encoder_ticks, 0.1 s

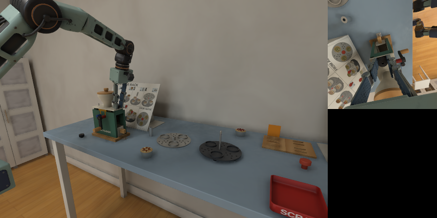R joints 49 40 50 79 -15 73 -86, 568 -94 189, 3 26 -96, -100 9 -1, 27. Torso joints 348. Base. Camera -80 -693 373, 86 45 -25, 46 -89 -2
2600,2505,2621,2952,1875,2875,1066,27,348,0,0,2048

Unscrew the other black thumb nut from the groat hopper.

2599,2509,2623,2949,1872,2879,1056,18,348,0,0,2048
